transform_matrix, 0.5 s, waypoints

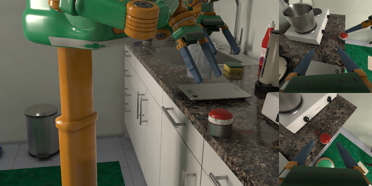R 379 14 147, 57 -10 -82, -16 -99 1, 80. L 343 221 178, 66 -41 -63, -49 -87 5, 80. Camera 704 -775 365, -54 79 -31, 82 57 1
right matrix: 0.805 -0.163 0.570 0.379 -0.128 -0.987 -0.101 0.014 0.579 0.008 -0.815 0.147; gripper: 0.080
left matrix: 0.566 -0.491 0.663 0.343 -0.279 -0.870 -0.407 0.221 0.776 0.045 -0.629 0.178; gripper: 0.080

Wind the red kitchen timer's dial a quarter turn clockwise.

done
